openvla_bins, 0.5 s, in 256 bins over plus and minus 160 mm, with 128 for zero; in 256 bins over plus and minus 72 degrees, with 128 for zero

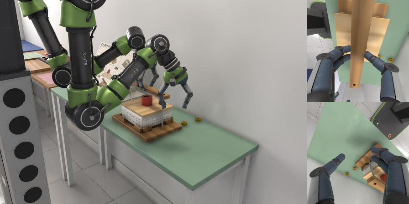R 81 9 1086, -1 92 39, -99 -5 10, 62, tips 0 -40 145, 12 39 146, -12 39 146. L -30 -72 1288, -5 93 36, 78 -19 60, 27, tips 0 22 144, 12 -22 146, -12 -22 146. Base. Camera 631, 1 -92 -39

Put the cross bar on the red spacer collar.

128 128 128 128 128 128 125 128 128 128 128 128 128 128 128 128 128 137 132 129 128 128 25 128 128 128 128 128 128 128 128 128 128 128 128
